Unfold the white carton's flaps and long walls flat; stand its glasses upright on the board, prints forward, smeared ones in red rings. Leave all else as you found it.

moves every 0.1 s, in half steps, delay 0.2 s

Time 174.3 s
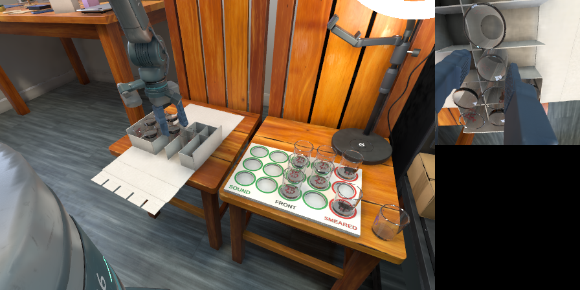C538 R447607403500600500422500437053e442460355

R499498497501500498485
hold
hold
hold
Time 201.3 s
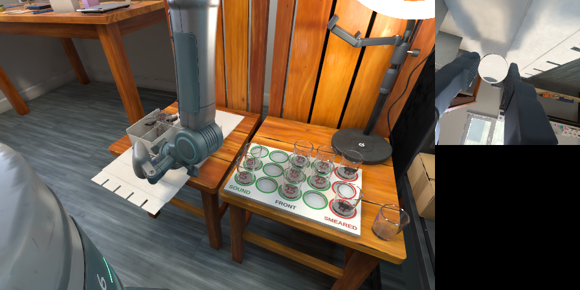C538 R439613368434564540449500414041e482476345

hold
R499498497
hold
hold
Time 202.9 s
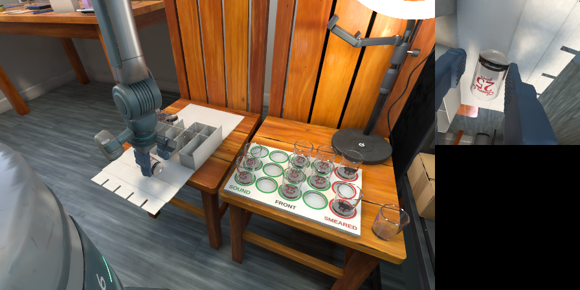C538 R437617369480597513450502413059e448459354

R495496502460500431500
R493496502458502431500
R493494502458500429500
R492492503460496429500
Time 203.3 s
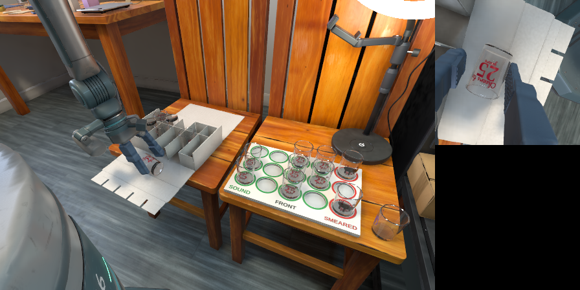C538 R435617370535592482454500411059e419464356

R494492504465498433500
R495492502471504440500
R496494500480508452500
R494494500486508465500
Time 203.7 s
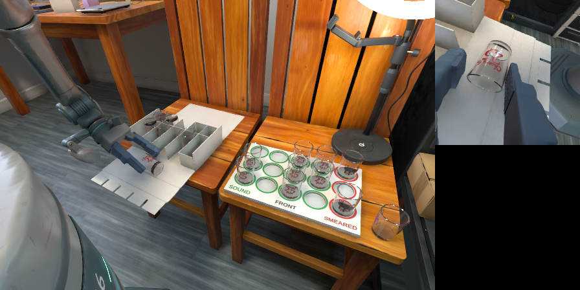C538 R434616371572558461454498411059e401490355

R498496499493504480500
hold
R501498498
hold
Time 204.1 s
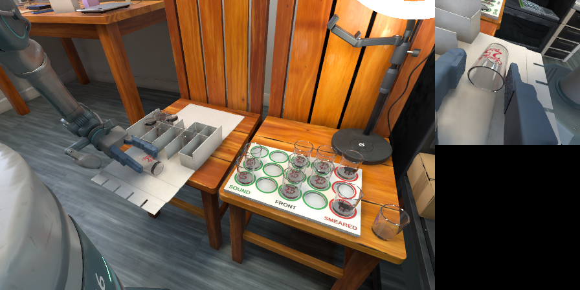C538 R433615371580538453449500414059e398512351

R498498499501502498500
R494498504501506498500
R491500507500510500500
R492500503
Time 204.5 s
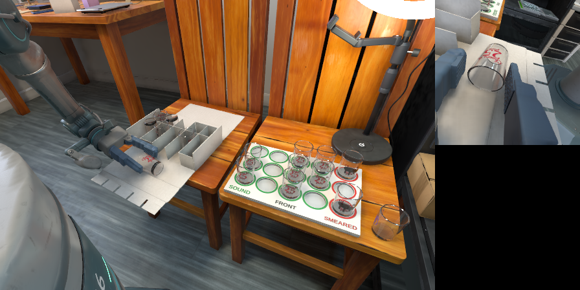C538 R432615371580537452448501414059e398513351

R498500499500504500500
hold
R501498498500500500483
hold
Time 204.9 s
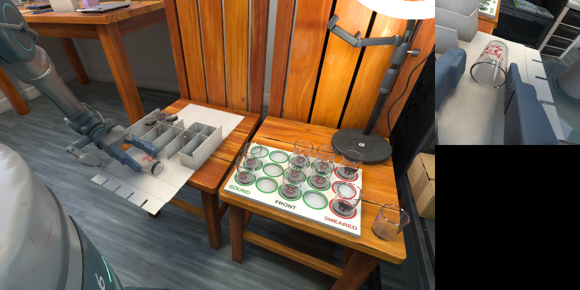C538 R431616372577537448444500417059e400517350

hold
hold
hold
hold
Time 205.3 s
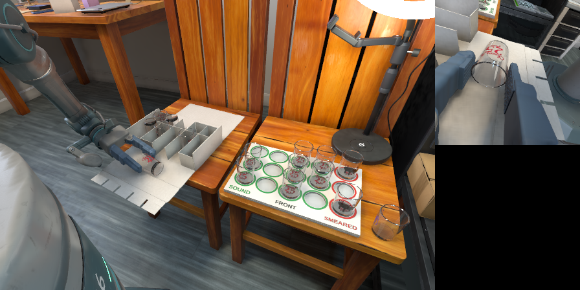C538 R431616372577537449445500417048e400517350

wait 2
R499460497
R501420498
R504394501503502503500
R516394502508508507500
R550416508523526517500
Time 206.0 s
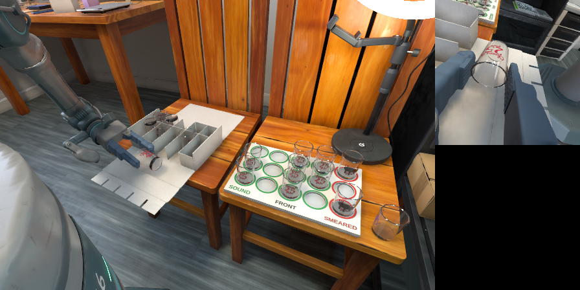C538 R431608372578537449445500417048e399507352

R585448513539542527500
R610474520552554532500
R616486522560560529500
R617490525564562524500
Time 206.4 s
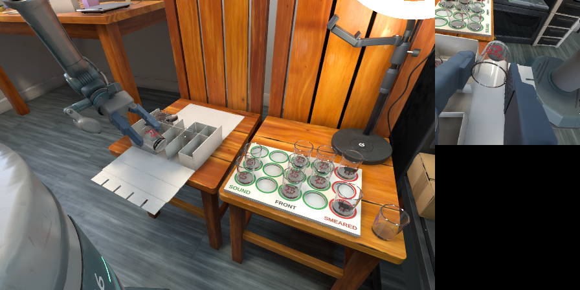C538 R441592374563555445432505427048e411478357

R616490527566562518500
R617488529567562515500
R619488530567564510500
R622488533565562503500
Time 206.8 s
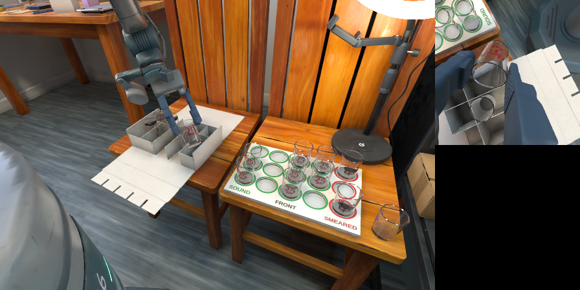C538 R466590379526587457406513470048e443456354

R624486534562562500500
R625484532562560495500
R623490531559556492500
R600518525546544492500
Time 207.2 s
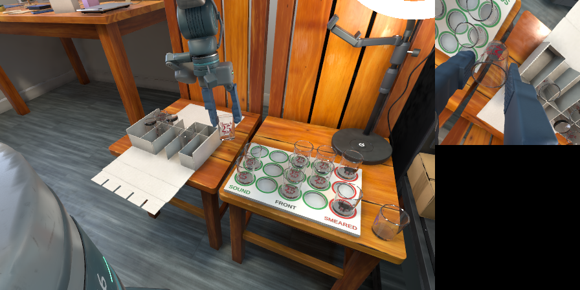C538 R492588386509599494403510522048e466444343

R570548518533530493500
R533568508517516496500
R509564504
R499540502
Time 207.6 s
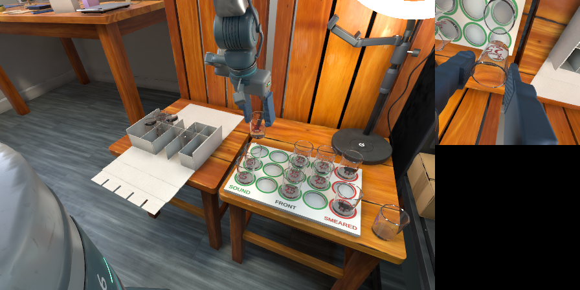C538 R514592391517596524416501555048e480447337

R496512500501498498500
R496498499
hold
hold
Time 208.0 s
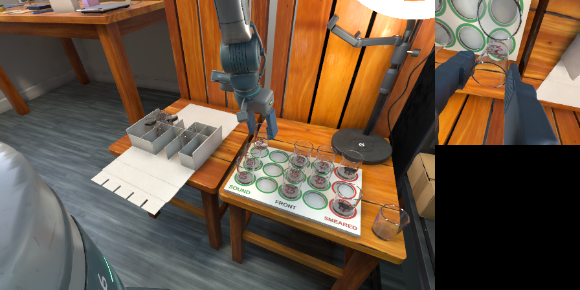C538 R516601392518595526417500556048e482454339

hold
hold
R496506499500502500500
R494516498500506500500
R494524498
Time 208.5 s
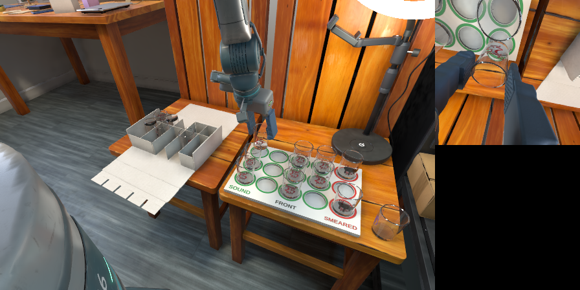C538 R516601392518595526417500556048e482455339

R496524499503504499500
R498520499
R498514499501502498500
hold
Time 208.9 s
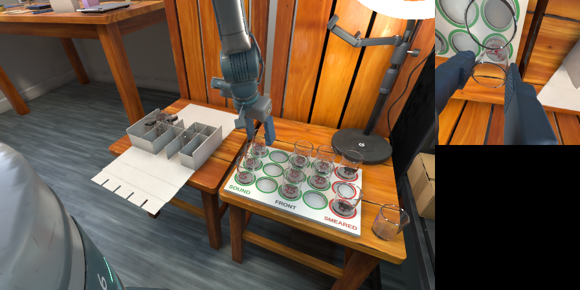C538 R515607392517595526419499559048e482459341

R497500497
hold
hold
R497500497501500498510
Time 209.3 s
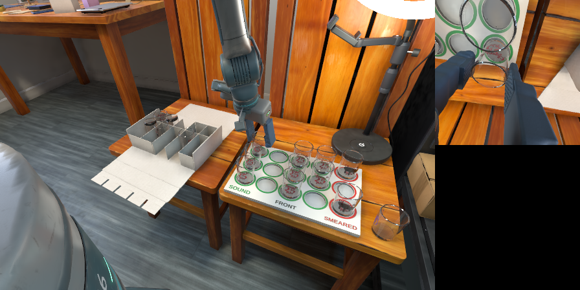C538 R515608393517595526419499559048e483461341

R497500497501500498508
hold
hold
hold
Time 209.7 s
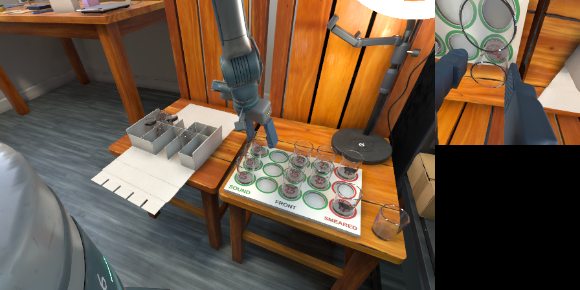C538 R515609393517595525419499559058e483461341

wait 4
R496496499500500500500
R494488500
R494462500
R491436501498496499500
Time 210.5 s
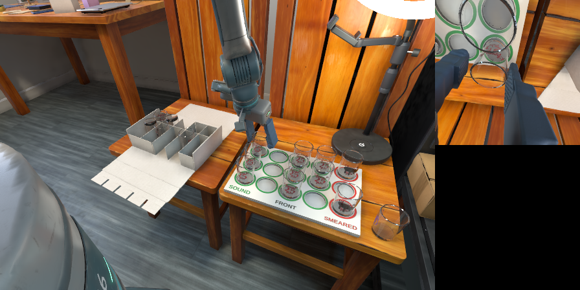C538 R515609393517595525419499559056e483461341

R459436517490476498500
R422456537479452499500
R395478552473434498500
R386492558471428498500
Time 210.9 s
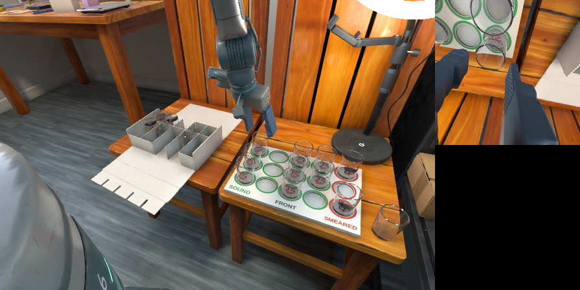C538 R512598395517596524416502554056e479452341

R384498557475426499500
R386498558476426502500
R386498558479426505500
R386500559481426506495
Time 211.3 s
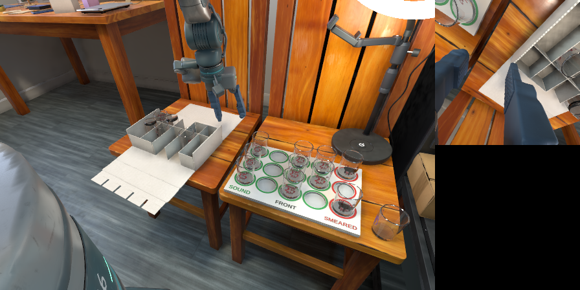C538 R489596407510599511401510505056e464454348

R386498559484428509500
R386500559486428510478
R388504560489428513500
R388510558491430514488
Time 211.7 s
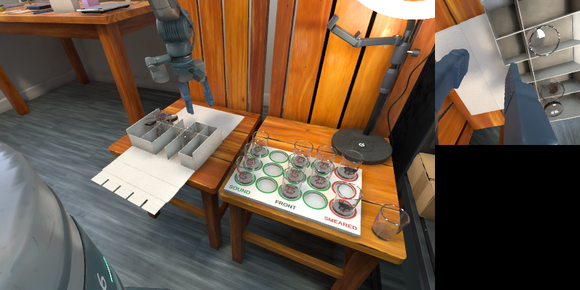C538 R464596419504600499412503452052e450463355

R406510550495440513500
R428508537498454510500
R461502519502474507500
R485498505
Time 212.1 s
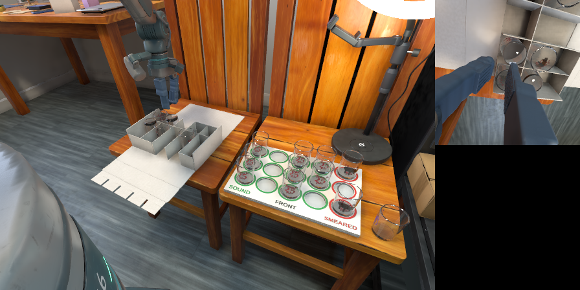C538 R441599431498600492447492416021e438479359

R500496500
R503496499500500500500
R501498498
hold
